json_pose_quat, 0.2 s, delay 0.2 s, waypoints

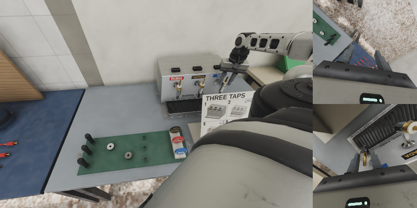R 255 -683 943, 0 1 -100, 82 57 0, 32. L 320 330 1159, 1 0 -100, 0 100 0, 61. Base. Head -42 47. Camera 99 -53 1346, 51 -45 -73, -66 -75 0
{"right": {"position": [0.255, -0.683, 0.943], "rotation": [0.003, -0.465, -0.885, -0.001], "gripper": 0.032}, "left": {"position": [0.320, 0.330, 1.159], "rotation": [0.003, 0.002, 1.000, -0.001], "gripper": 0.061}, "base": [0.000, 0.000, 0.000], "head": [-0.726, 0.821]}

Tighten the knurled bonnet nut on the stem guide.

{"right": {"position": [0.257, -0.684, 0.943], "rotation": [0.002, -0.797, -0.604, 0.000], "gripper": 0.000}, "left": {"rotation": [0.007, 0.000, 1.000, -0.001]}, "head": [-0.723, 0.821]}
